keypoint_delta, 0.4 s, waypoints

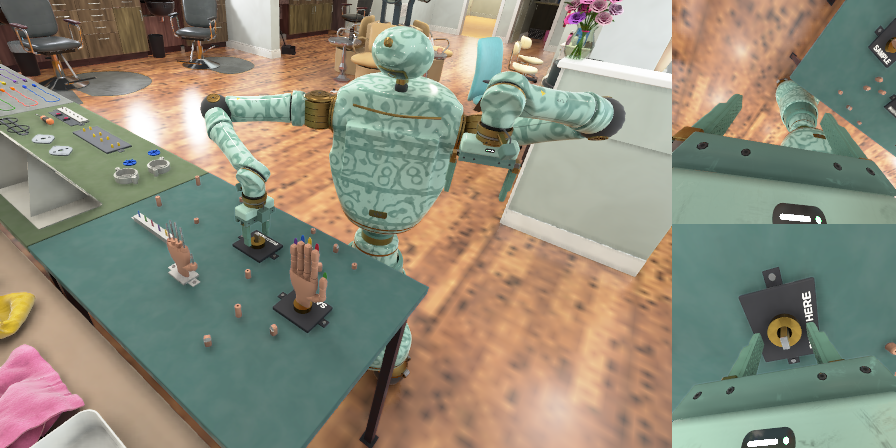R -188 707 903, 0 100 0, 60 0 80, 61. L 344 406 733, 1 100 0, -97 1 25, 110. Base. Camera 749, 4 58 81, 100 -7 0

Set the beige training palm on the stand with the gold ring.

R465410460510500515490499487 L500500500 B500500500
